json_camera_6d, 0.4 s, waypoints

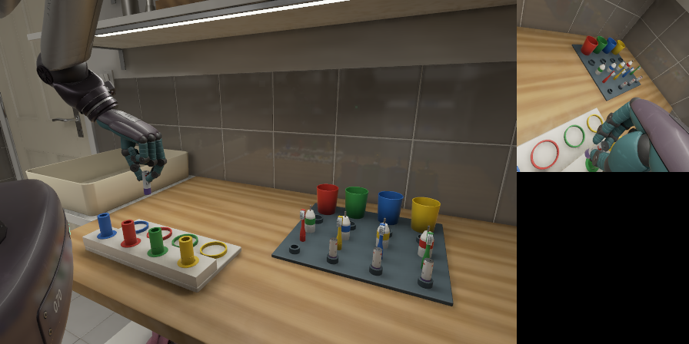R -229 4 601, 3 96 29, 100 -4 3, 6, tips 16 35 124, 21 55 125, 3 55 125, -10 40 66, -21 39 60. Base. Camera 351, -3 -96 -29
{"arm": {"position": [-0.229, 0.004, 0.601], "rotation": [-0.042, -0.293, 0.955, 0.999, -0.037, 0.033], "gripper": 0.006, "thumb": [0.016, 0.035, 0.124], "index": [0.021, 0.055, 0.125], "middle": [0.003, 0.055, 0.125], "ring": [-0.010, 0.040, 0.066], "little": [-0.021, 0.039, 0.060]}, "base": [0.000, 0.000, 0.000]}

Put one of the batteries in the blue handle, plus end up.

{"arm": {"position": [-0.338, 0.019, 0.617], "rotation": [-0.043, -0.293, 0.955, 0.999, -0.035, 0.034], "gripper": 0.000, "thumb": [0.015, 0.043, 0.122], "index": [0.021, 0.052, 0.123], "middle": [0.004, 0.051, 0.123], "ring": [-0.010, 0.040, 0.066], "little": [-0.021, 0.039, 0.060]}, "base": [0.000, 0.000, 0.000]}
